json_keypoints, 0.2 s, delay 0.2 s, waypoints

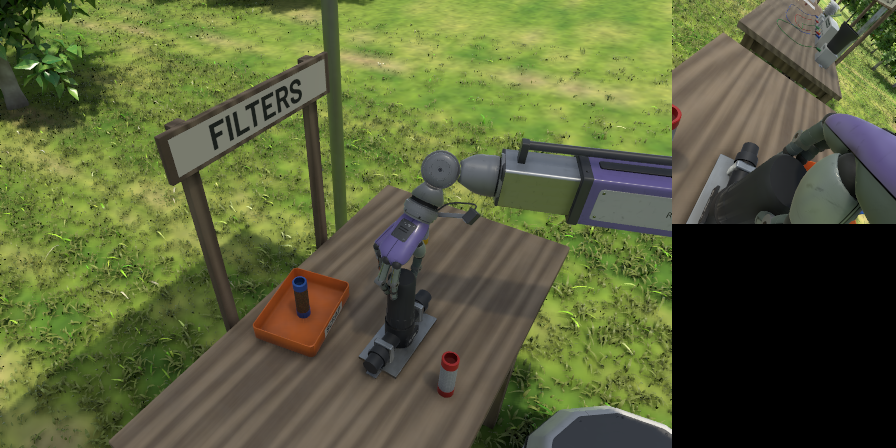R 647 221 1022, -1 -1 -100, 38 93 -1, 48, tips 15 16 122, 23 80 123, 5 79 123, -8 30 72, -17 31 63. Base. Camera 444 841 1688, 38 -69 -62, -89 -44 -5
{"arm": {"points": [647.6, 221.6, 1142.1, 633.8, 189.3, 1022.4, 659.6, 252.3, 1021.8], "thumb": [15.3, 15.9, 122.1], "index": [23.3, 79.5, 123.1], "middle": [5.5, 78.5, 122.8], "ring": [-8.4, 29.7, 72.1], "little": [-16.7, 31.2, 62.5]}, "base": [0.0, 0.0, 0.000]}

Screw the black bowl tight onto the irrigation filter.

{"arm": {"points": [646.5, 220.9, 1142.2, 619.6, 215.4, 1022.3, 672.6, 226.2, 1022.1], "thumb": [18.3, 48.3, 112.0], "index": [21.8, 63.0, 121.3], "middle": [5.4, 61.1, 118.1], "ring": [-8.3, 28.1, 66.0], "little": [-16.3, 31.0, 57.1]}, "base": [0.3, 0.2, 0.000]}
